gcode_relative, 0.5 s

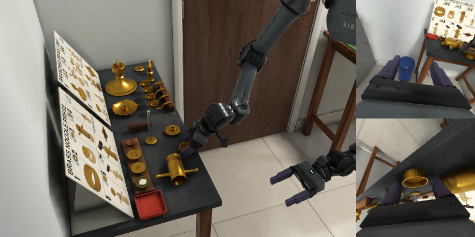R 526 -405 821, 25 -50 -83, 90 45 1, 74. L 528 -21 862, 82 -51 -26, -53 -85 0, 80. Base. Camera 1259 180 1750, -58 -49 -64, -63 77 -2

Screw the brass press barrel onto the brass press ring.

T1 G91 G1 X9.7 Y3.6 Z42.3 A8.2 B-1.8 C-10.4 S74.1
